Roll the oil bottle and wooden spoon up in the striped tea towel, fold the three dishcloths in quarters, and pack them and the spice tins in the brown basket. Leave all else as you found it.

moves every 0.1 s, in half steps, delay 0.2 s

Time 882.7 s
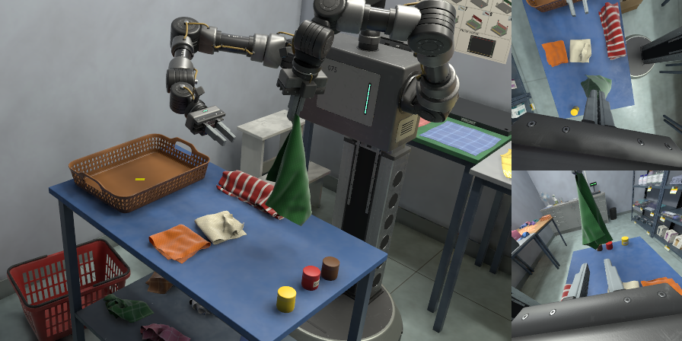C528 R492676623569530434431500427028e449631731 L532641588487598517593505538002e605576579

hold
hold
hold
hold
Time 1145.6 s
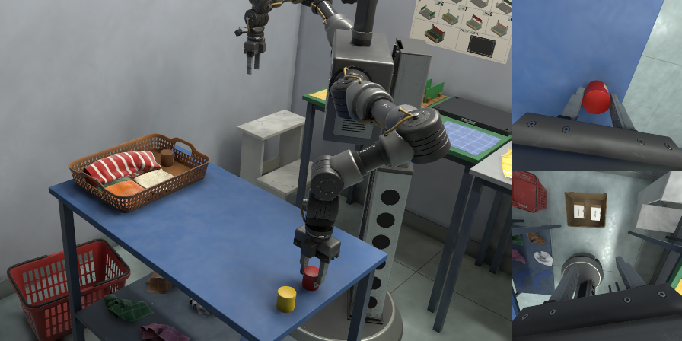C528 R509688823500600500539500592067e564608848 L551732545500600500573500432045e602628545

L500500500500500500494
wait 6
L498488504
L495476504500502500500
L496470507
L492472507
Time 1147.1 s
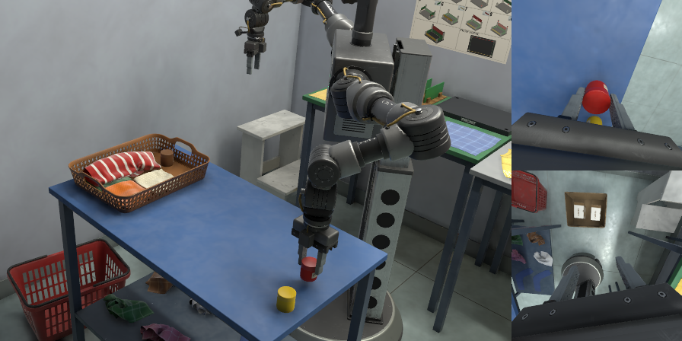C528 R510688823500600500539500592067e564608848 L548725548500600500573500431044e601627545

L437498532
L437496532
L435498533
L436500534
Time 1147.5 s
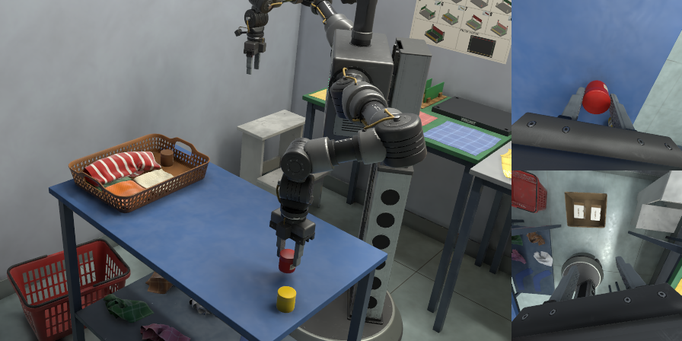C528 R509688823500600500539500592067e564608848 L534725554500600500573500431044e588631541

L441498539
L447498544
L452498547
L451498549
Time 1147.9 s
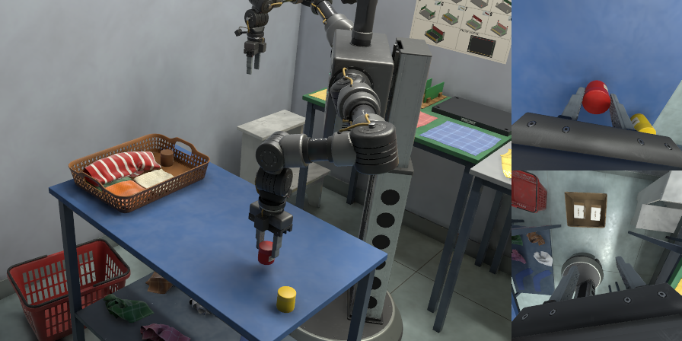C528 R509688823500600500539500592067e564608848 L521725562500600500573500431044e573636540

L449498548
L450500546
L461500538
Re500502500 L472498526e460500510
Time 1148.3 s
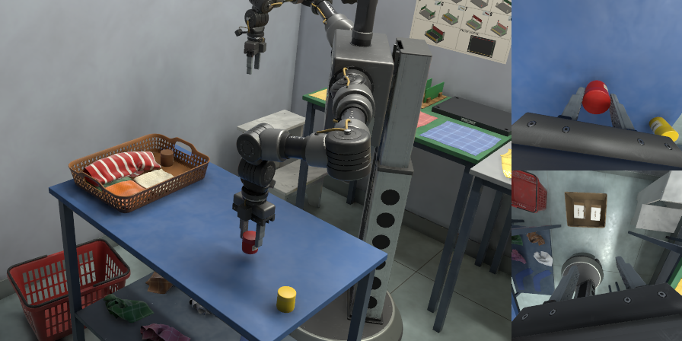C528 R509688823500600500539500592067e564608848 L510725572500600500573500431044e559641542

L478496520
L475496521500500500500
L472498526
L461500538
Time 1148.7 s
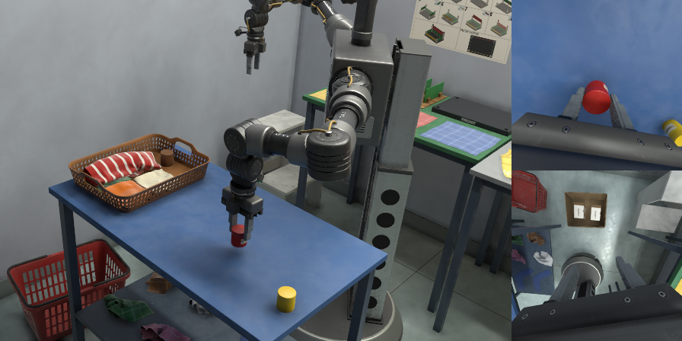C528 R509688823500600500539500592067e564608848 L503724579500600500573500431044e550643544

Re498500499 L452498547e434494526
L448498549e429486530
Re500498500 L452490556e432474534
L460478570e431462540
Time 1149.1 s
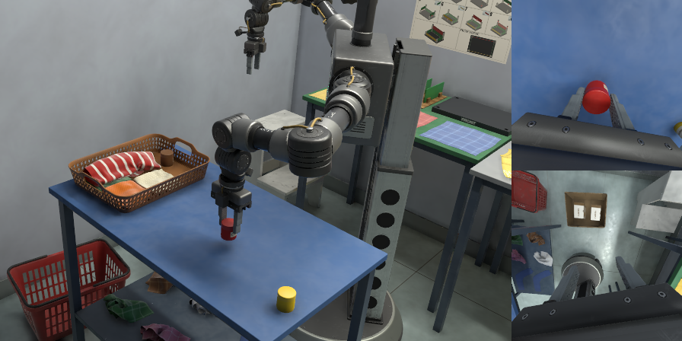C528 R509688823500600500539500592067e564608848 L495724586501600500573500431044e538643549

L465468579e430450546
L466466580e429444555
L465464581e434436560
L465466581e437438566
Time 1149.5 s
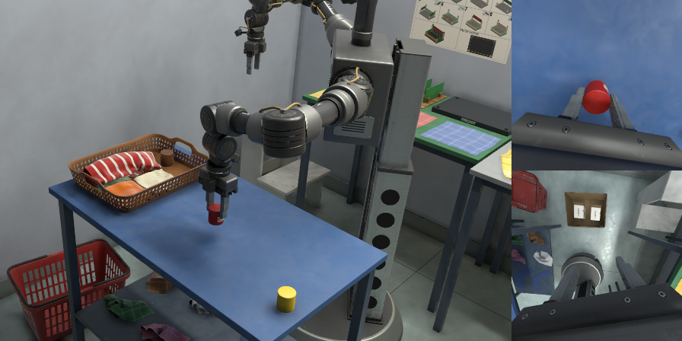C528 R509688823500600500539500592067e564608848 L486720601500600500573500431044e523635557

L466466580e443448567
L466466580e448458567
L466470584
L470478590
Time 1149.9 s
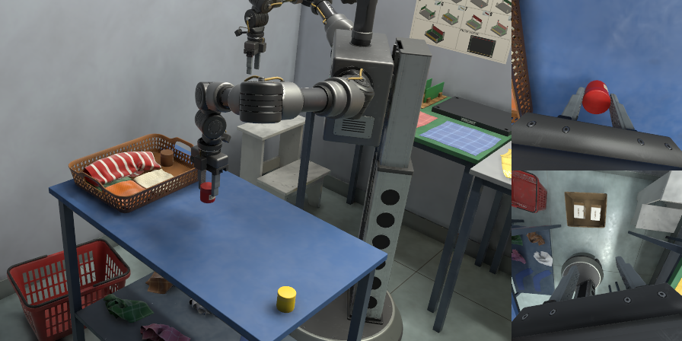C528 R509688823500600500539500592067e564608848 L478713618500600500573499431044e509622571

L472482594500498500500
L474484595
L472484594
L474484595e465486586
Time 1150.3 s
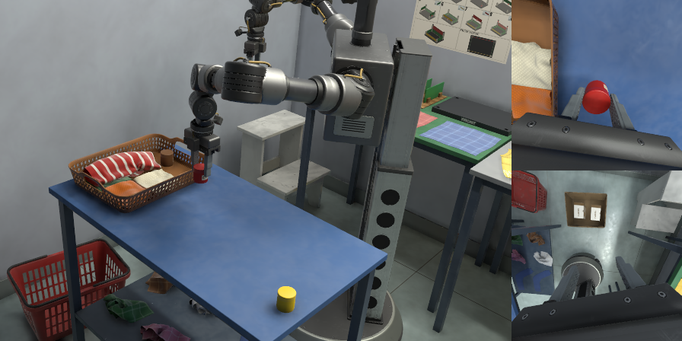C528 R509688823500600500539500592067e564608848 L471708637501600500573499432044e498617587

L470490593502498501500e469490588
L462498591e471498591
L459506589
L457508588
